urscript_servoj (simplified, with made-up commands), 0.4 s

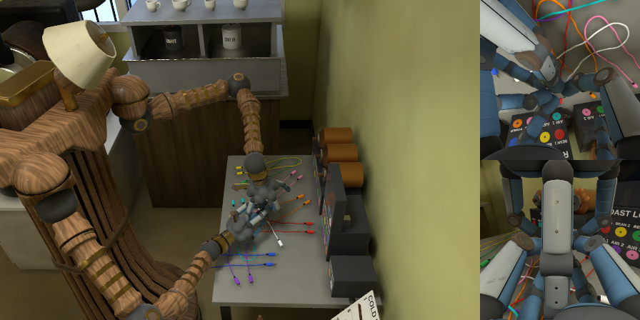R joints 31 60 -120 106 -71 -37 -100, 611 226 128, 52 85 8, 64 -32 -70, 8, tips 0 -18 179, 15 0 179, 1 10 178, -12 3 179. L joints 49 93 -103 118 76 -85 39, 625 250 132, 12 20 -97, -84 54 0, 10, tips 0 15 162, 116 0 176, -1 -15 163, -115 0 177. Torso joints 350. Base. Camera 921 -841 1328, -27 72 -64, 95 32 -5
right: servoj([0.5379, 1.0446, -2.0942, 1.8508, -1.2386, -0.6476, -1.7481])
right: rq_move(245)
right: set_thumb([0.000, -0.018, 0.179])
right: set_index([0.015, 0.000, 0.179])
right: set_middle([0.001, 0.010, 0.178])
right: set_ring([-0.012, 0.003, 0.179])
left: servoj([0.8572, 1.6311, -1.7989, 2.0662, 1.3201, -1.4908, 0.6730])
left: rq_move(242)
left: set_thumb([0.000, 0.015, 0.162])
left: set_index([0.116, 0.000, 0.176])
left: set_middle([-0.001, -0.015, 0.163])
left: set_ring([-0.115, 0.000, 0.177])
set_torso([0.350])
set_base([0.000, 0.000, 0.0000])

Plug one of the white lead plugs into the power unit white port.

right: servoj([0.5353, 1.0449, -2.0914, 1.8489, -1.2332, -0.6487, -1.7518])
right: rq_move(255)
right: set_thumb([0.000, 0.000, 0.169])
right: set_index([-0.008, 0.000, 0.164])
right: set_middle([0.000, -0.012, 0.164])
right: set_ring([0.012, 0.000, 0.163])
left: servoj([0.8561, 1.6310, -1.7995, 2.0683, 1.3202, -1.4914, 0.6760])
left: rq_move(220)
left: set_thumb([0.000, 0.025, 0.163])
left: set_index([0.141, 0.000, 0.161])
left: set_middle([0.000, -0.022, 0.162])
left: set_ring([-0.141, 0.000, 0.163])
set_base([0.000, 0.000, 0.0002])
